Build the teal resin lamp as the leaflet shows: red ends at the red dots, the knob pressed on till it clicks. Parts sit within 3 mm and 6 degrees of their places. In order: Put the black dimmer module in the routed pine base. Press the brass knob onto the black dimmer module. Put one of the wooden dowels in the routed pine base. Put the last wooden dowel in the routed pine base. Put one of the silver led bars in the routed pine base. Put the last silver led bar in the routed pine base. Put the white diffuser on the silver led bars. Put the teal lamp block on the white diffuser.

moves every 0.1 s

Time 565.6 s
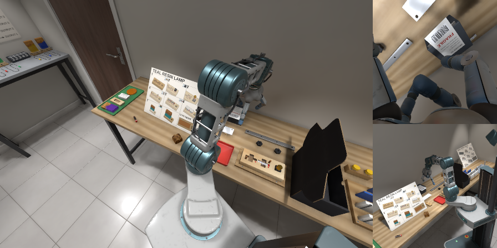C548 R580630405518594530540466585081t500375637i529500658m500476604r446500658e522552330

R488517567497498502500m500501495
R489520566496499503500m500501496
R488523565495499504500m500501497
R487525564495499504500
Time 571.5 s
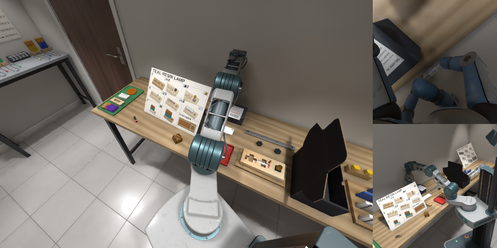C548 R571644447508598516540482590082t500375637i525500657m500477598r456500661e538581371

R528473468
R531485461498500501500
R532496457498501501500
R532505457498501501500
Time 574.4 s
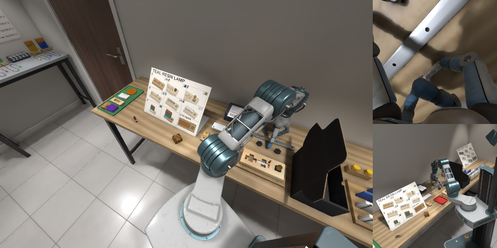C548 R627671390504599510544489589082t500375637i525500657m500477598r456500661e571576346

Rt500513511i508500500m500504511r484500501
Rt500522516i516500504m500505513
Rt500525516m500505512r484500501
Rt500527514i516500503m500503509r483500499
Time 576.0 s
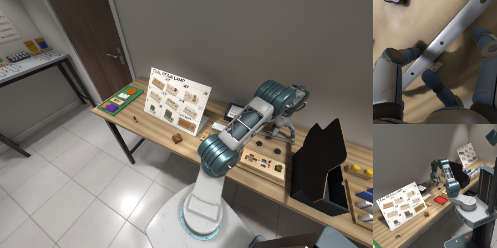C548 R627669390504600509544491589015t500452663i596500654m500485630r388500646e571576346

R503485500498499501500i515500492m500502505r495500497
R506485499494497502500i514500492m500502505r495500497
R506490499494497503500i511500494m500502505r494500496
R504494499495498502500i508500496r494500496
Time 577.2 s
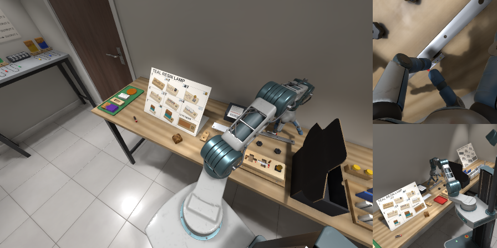C548 R629663389500600500541500591000t500480657i624500638m500499647r376500637e574579348

Rt500502500m500514508
Rm500514508
Rm500514507
Rm500511505
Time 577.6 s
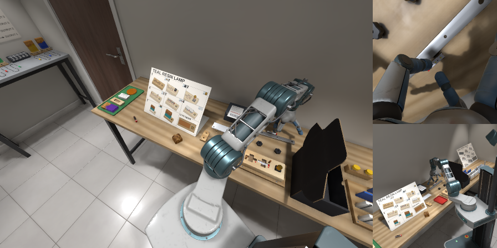C548 R629663389500600500541500591016t500480657i624500638m500515656r376500637e574579348

hold
hold
R500505500
R500511500
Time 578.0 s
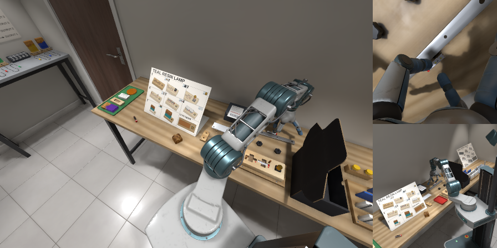C548 R630665389500600500541500591020t500480657i624500638m500520657r376500637e574579348

R500516500
R500517499
R500515499
R499511500
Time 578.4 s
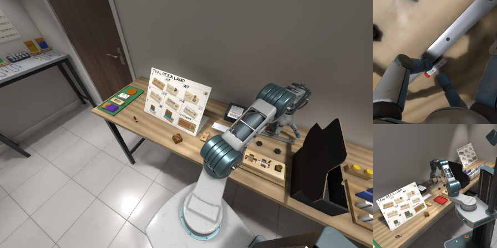C548 R630670389500600500541500591019t500482656i624500638m500520657r376500637e575581349

R500510501t500497502
Rt500494504
Rt500492505
Rt500490506
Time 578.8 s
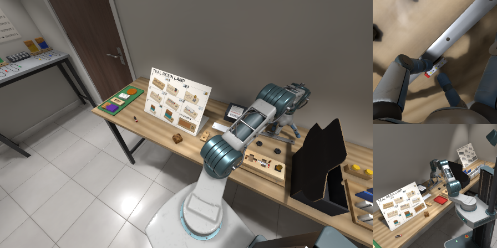C548 R630670389500600499541501591019t500482657i624500638m500520657r376500637e575581350

Rt500492501m500506500r501500501
Rt500480500m500518500
Rt500462499m500529500
Rt500448499m500536500
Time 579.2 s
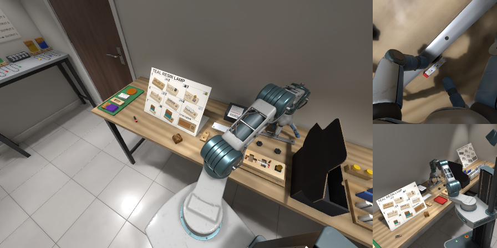C548 R630670390500600499541501591057t500465654i624500638m500540658r377500638e575582350

Rt500440497m500534500
Rt500464497
Rt500496501m500513499
Rt500511504m500507499
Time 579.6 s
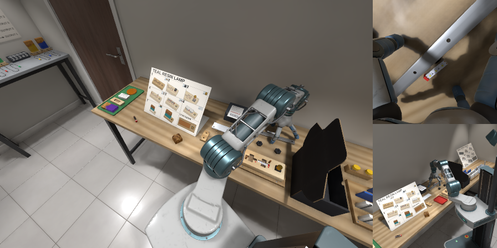C548 R630672389500600500541500591126t500422654i624500638m500568658r377500638e575582349

Rt500511504m500503499
R500500500t500506502m500501500
hold
Rm500499500
hold
R500499500
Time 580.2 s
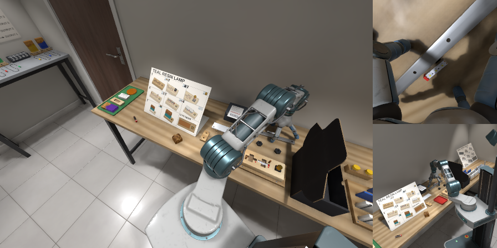C548 R630672389500600500541500591119t500431657i624500638m500569657r377500638e575582349

R500494500
R500489500
R499486500
R500485500
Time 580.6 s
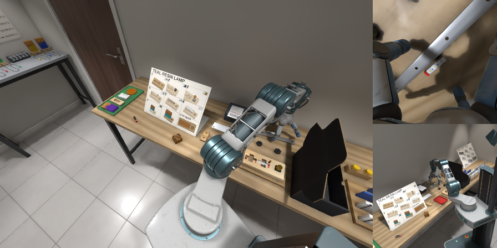C548 R630668389500600500541500591119t500431657i624500638m500569657r377500638e574580349

R500485500
R500488500
R500493499
hold
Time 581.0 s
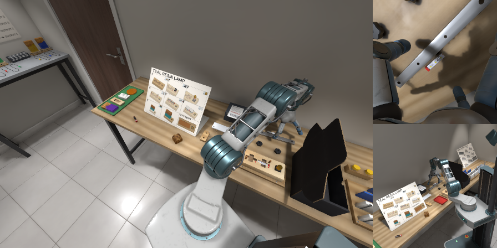C548 R630663389500600500541500591119t500431657i624500638m500569657r377500638e574579348

R500500500
hold
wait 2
R500505500t500513500m500487500r499500500
R500511500
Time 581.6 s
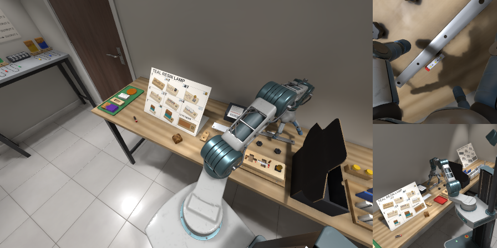C548 R630664389500600500541500591114t500434657i624500638m500567657r376500638e574579348

R500515500t500512500m500488500
R500517500t500512500m500488500
R500515500t500512500m500488500
R500511500t500512500m500488500
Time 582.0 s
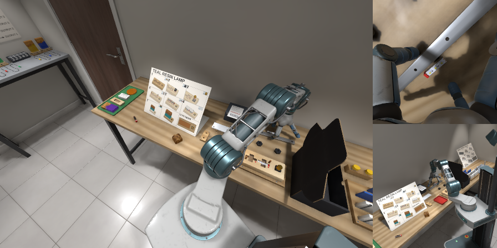C548 R630671389500600500541500591081t500451657i624500638m500551657r376500638e575581349

R500506500t500512500m500488500
R500502500t500499500m500488500
Rm500488500
Rm500488500
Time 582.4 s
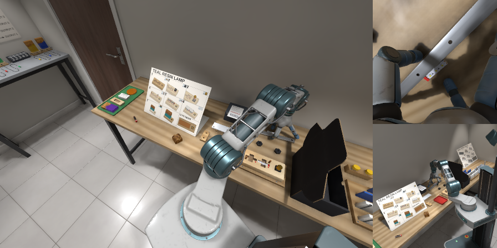C548 R630672389500600500541500591063t500457658i624500638m500538657r376500638e575582349

Rm500488500
Rm500488500
Rt500502500i500500501m500499499
Rt500512498i499500502m500489495r502500502
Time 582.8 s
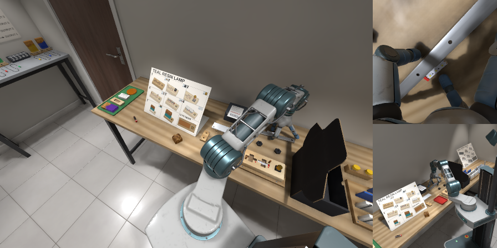C548 R630672389500600500541500591052t500453657i624500637m500524657r376500638e575582349

Rt500522494i496500504m500476487r505500504
Rt500528489i493500506m500465477r507500506
Rt500497502i501500499m500507504r498500498
Rt500506499i499500500m500495498r499500499
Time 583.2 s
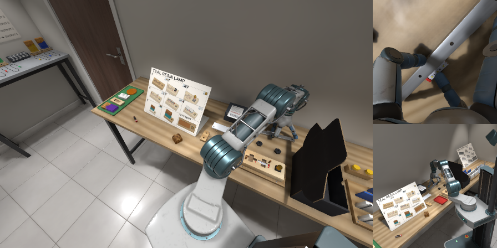C548 R630672389500600500541500591027t500466655i620500642m500512650r381500642e575582349

Ri497500502m500498500r503500502
R500503500500501500500t500509497i493500505m500494498r507500505
Rt500509498i495500504m500493498r507500505
R499503500500500500500t500509498i496500503m500492497r505500504
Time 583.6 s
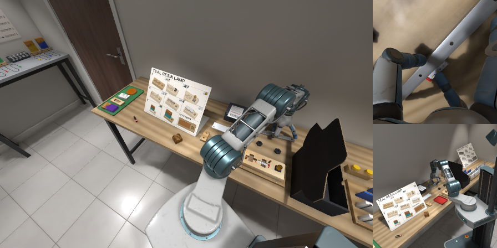C548 R630672389500600500541500591027t500467655i616500644m500512652r384500645e575581349

R500503500t500510497i496500503m500490495r503500503
Rt500511496i496500503m500488494r504500503
Rt500512496i496500503m500487493r505500503
Ri495500503m500486493
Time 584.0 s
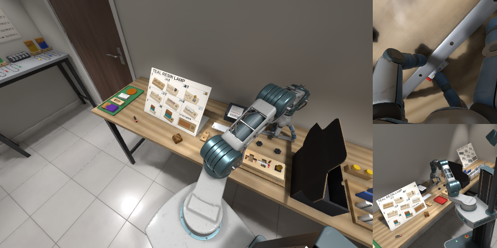C548 R630671389500600501541499591026t500467656i612500648m500512652r389500648e575581349

Rt500508498i493500505m500493497r507500504
Rt500502500i493500504m500499501r507500504
Rt500499501m500502502r504500503
Ri501500499m500502501r498500499
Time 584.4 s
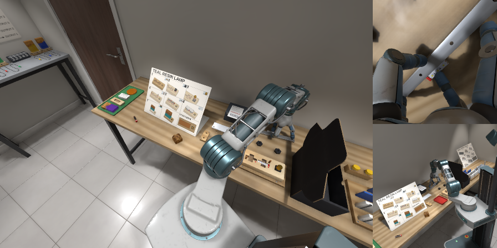C548 R630671389500600500541500591025t500468656i604500652m500512653r396500652e575581349

Ri505500497r495500497
Ri506500497r494500496
Ri505500497
Rr497500498
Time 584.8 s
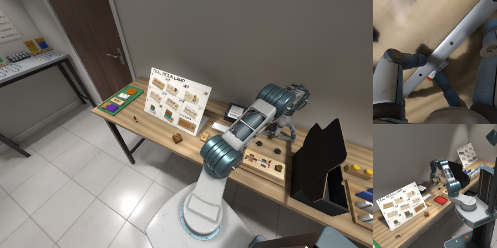C548 R630671389500600500541500591026t500467656i610500649m500512653r390500649e575581349

Ri502500499r498500499
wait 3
Ri501500499
hold
hold
Ri499500500
Ri499500500
hold
hold
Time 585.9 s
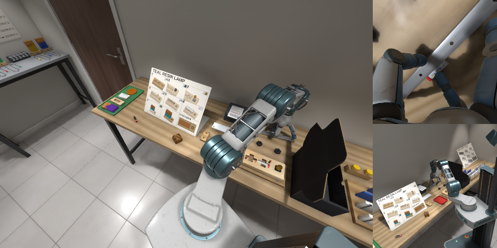C548 R630671389500600500541500591026t500467656i612500647m500512653r388500648e575581349

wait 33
Rm500501501
hold
hold
hold
hold
hold
hold
hold
hold
R500500500
hold
Rt500502500
Rm500500501
R500500500
Rt500502499
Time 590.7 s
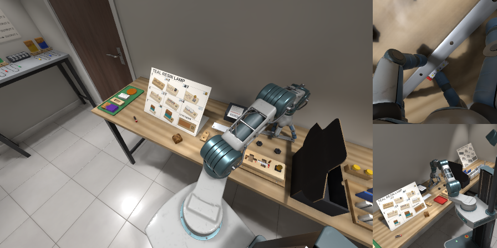C548 R630671389500600500541500591026t500468656i612500647m500513654r388500648e575581349

Rt500503499m500499500
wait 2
Rt500501500i503500499m500503501r497500498
Rt500500501i506500496m500511503r492500494
Rt500499501i509500493m500518503r489500491
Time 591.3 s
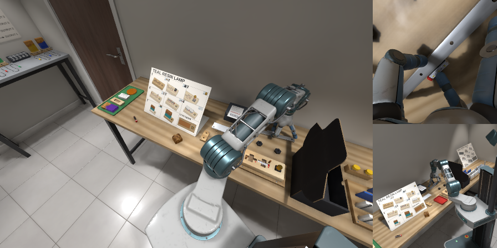C548 R630671389500600500541500591030t500469656i616500645m500518655r384500645e575581349

Rt500499501i509500492m500518503r490500492
Rt500499501m500514501
Rm500506500
Rt500499501m500501500
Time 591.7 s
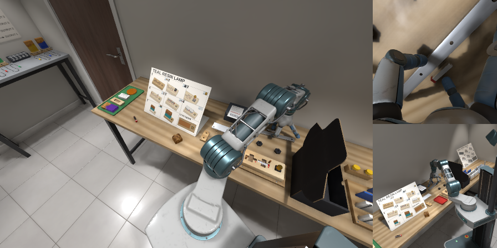C548 R630671389500600500541500591046t500467658i624500638m500532657r376500638e575581349

hold
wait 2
R500498501
R500494501
R500489501
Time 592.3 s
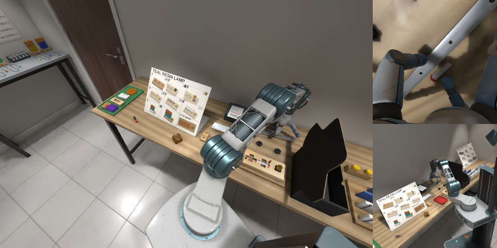C548 R630669389500600500541500591046t500467658i624500638m500532657r376500638e575581349

R500485500
R500485500
R500488499
R500493499
